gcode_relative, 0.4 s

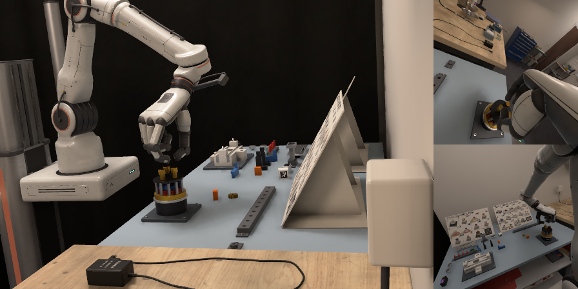R 480 -273 141, -2 -5 -100, -41 -91 6, 8, tips 24 45 154, 25 88 156, 9 61 105, -14 57 93, -30 56 84. Base. Camera 937 -1484 424, -26 95 -19, 96 25 -9

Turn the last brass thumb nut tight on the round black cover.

G91 G1 X-16.1 Y11.6 Z8.1 A0.2 B0.2 C-9.4 S8.8
